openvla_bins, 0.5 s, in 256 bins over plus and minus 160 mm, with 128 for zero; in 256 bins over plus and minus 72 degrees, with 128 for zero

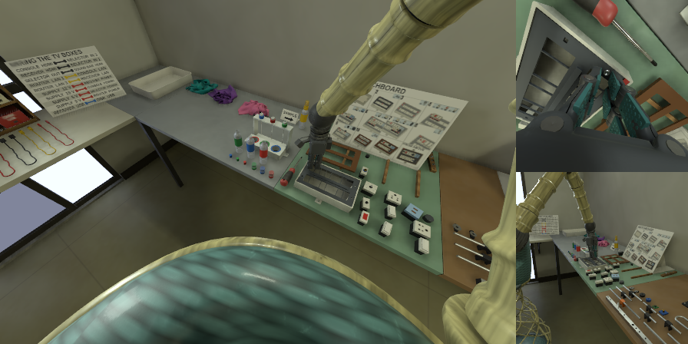R 239 -37 735, 12 65 75, 19 -76 63, 15. Base. Camera 602, 0 -63 -77

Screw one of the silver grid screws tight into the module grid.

121 117 137 128 60 45 34 128 128 128
